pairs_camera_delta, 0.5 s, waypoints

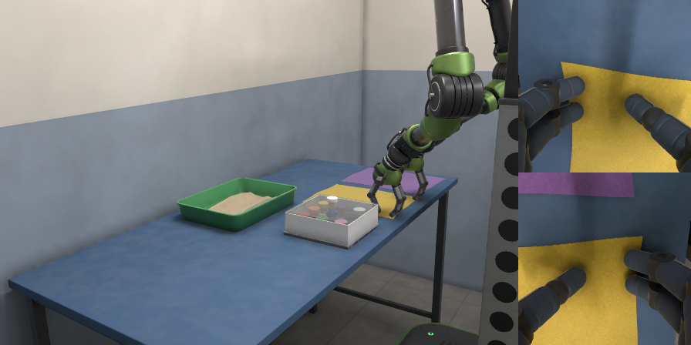R 521 74 1751, 4 97 25, 80 12 -58, 30, tips 0 -23 145, 12 23 146, -12 24 146. L 401 118 1598, 3 97 26, -81 -13 58, 32, tips 0 25 146, 12 -24 147, -12 -24 147. Base. Camera 555, -3 -97 -26

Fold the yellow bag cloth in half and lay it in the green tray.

R: position x=+0 y=+1 z=+0 rotation rx=+0.1 ry=+0.1 rz=+0.2 grip=-11 thumb thumb_x=+0 thumb_y=+8 thumb_z=+0 index index_x=+0 index_y=-6 index_z=+0 middle middle_x=+0 middle_y=-1 middle_z=-1 | L: position x=+1 y=+2 z=+0 grip=-8 thumb thumb_x=+0 thumb_y=-1 thumb_z=+0 index index_x=+0 index_y=+8 index_z=+0 middle middle_x=+0 middle_y=+3 middle_z=-1 | base forward=+0 left=+0 turn_left=+0.0
